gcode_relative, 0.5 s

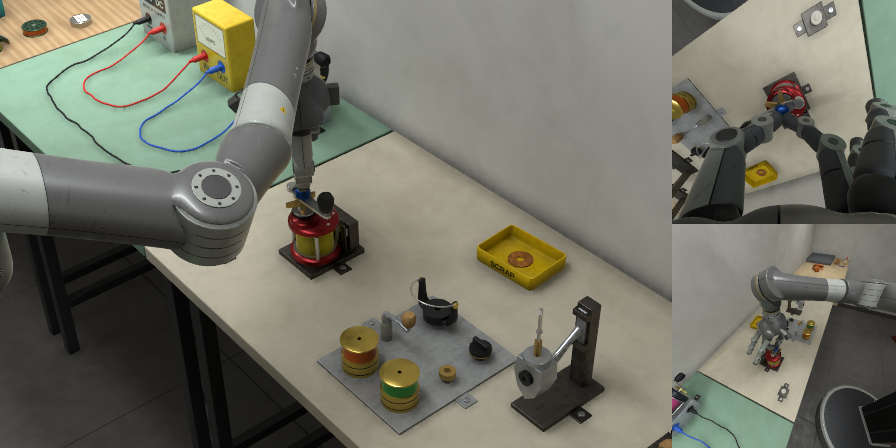R 650 -176 173, 0 0 -100, 77 64 0, 0, tips 0 -14 176, 30 110 168, 0 6 177, -30 110 168. Camera -539 -1030 1159, 67 45 -60, 53 -85 -4

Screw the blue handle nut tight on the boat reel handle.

G91 G1 X1.0 Y-0.9 Z-12.3 A-0.1 B0.0 C-27.3 S0.0
M100 (thumb) 0.0 3.3 -1.3
M100 (middle) 0.0 -5.9 -2.7
M100 (ring) 0.0 1.2 -0.3
